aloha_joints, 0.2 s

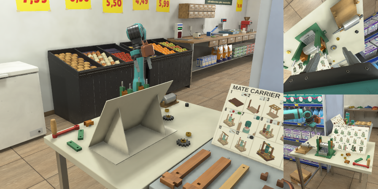R joints 28 -9 97 16 80 -32, 575 -205 1082, 31 15 -94, -7 99 13, 74. Base. Camera 1889 -863 1401, -85 42 -31, 44 90 0
[0.491, -0.150, 1.696, 0.287, 1.390, -0.566, 0.67, 0.000, 0.000, 0.000]

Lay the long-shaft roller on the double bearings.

[0.349, -0.163, 1.686, 0.211, 1.457, -0.091, 0.67, 0.000, 0.000, 0.000]
